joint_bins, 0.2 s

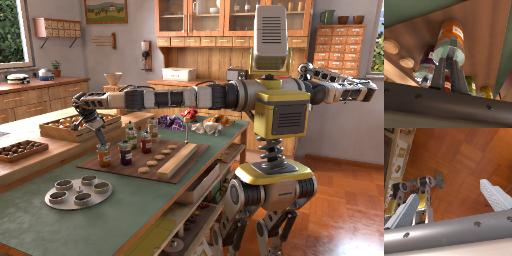R joints 7 87 12 128 -80 107 -140, 295 -361 227, 0 0 -100, 0 -100 0, 110. L joints 84 88 -93 47 117 -89 72, 317 650 128, 16 -34 -93, 91 41 0, 11. Torso joints 405. Base. Camera -998 619 555, 92 -27 -28, -28 -96 1

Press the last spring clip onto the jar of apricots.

128 127 129 128 128 129 128 255 129 128 129 128 127 127 129 1 128 128 128 128
